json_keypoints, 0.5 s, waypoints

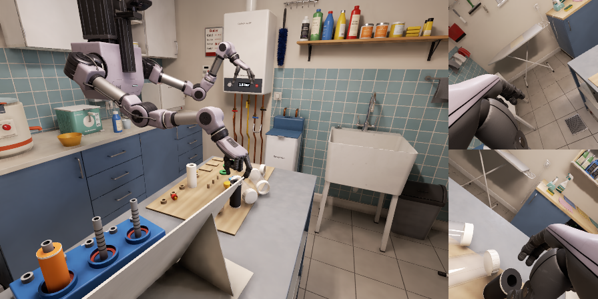R 750 -280 143, 0 0 -100, 99 -15 0, 47, tips 15 16 125, 23 78 126, 5 78 125, -11 40 66, -27 38 59. L 592 425 424, 0 0 -100, -100 0 0, 96, tips 15 12 123, 26 -105 124, 5 -106 125, -16 -106 122, -40 -102 103. Base. Camera 935 -1012 496, -29 90 -33, 95 31 1
{"right": {"points": [750.0, -280.2, 262.7, 716.3, -275.1, 142.9, 782.8, -285.0, 142.6], "thumb": [14.6, 15.6, 124.8], "index": [23.2, 77.5, 125.5], "middle": [5.0, 78.0, 125.4], "ring": [-11.3, 40.2, 66.1], "little": [-27.1, 37.9, 59.4]}, "left": {"points": [592.2, 424.6, 543.6, 534.2, 424.6, 423.6, 650.2, 424.6, 423.5], "thumb": [15.0, 12.0, 123.1], "index": [25.9, -105.4, 124.4], "middle": [5.0, -106.2, 125.3], "ring": [-16.1, -106.3, 121.7], "little": [-39.7, -102.0, 103.2]}, "base": [0.0, 0.0, 0.000]}

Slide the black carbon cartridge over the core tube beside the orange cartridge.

{"right": {"points": [749.3, -280.6, 223.6, 716.0, -275.7, 103.6, 782.9, -285.1, 103.7], "thumb": [14.7, 16.9, 124.8], "index": [23.2, 76.6, 125.5], "middle": [5.0, 77.1, 125.3], "ring": [-11.5, 40.3, 65.7], "little": [-27.5, 38.0, 58.7]}, "left": {"points": [592.3, 424.6, 543.7, 534.3, 424.6, 423.7, 650.3, 424.6, 423.7]}, "base": [-0.3, -0.2, 0.000]}
